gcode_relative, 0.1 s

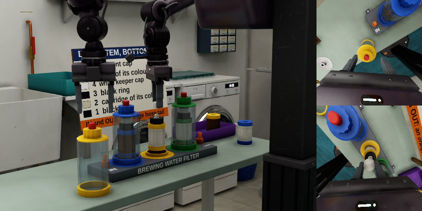R 408 -10 980, -1 -1 -100, 89 -46 -1, 32. L 332 285 1006, 0 -1 -100, -62 -79 1, 70. Base. Camera -693 1011 1218, 72 -67 -16, -68 -73 0

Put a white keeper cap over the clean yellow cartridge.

T1 G91 G1 X1.7 Y0.7 Z-3.5 A0.0 B0.0 C0.0 S0.3
T2 G91 G1 X-1.2 Y3.8 Z-0.1 A0.3 B-0.2 C0.4 S69.8
